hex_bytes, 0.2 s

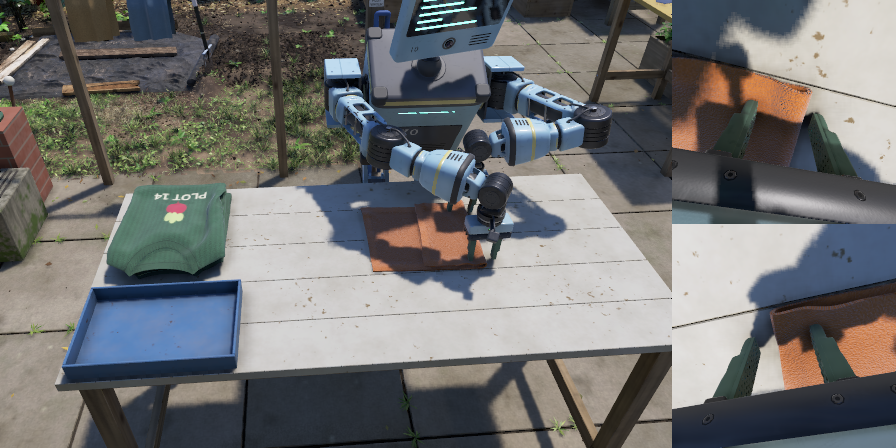R 388 979 1090, 1 100 1, -100 1 -9, 51. L 368 980 1303, -8 100 -1, 99 8 8, 53. Base. Camera 1798, 0 63 78, 100 0 0

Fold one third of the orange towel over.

7FD80680380080080093D8047FA81080080080093C800800800
